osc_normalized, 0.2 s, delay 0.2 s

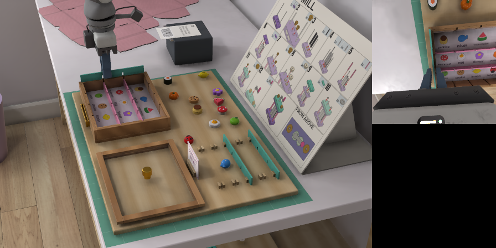R 513 245 68, 0 0 -100, -3 -100 0, 12. Base. Camera 281 -1076 795, 26 79 -56, 95 -32 -1

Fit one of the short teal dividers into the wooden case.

[-0.019, 0.000, -0.002, 0.000, 0.000, 0.000, 0.81, 0.000, 0.000, 0.000]
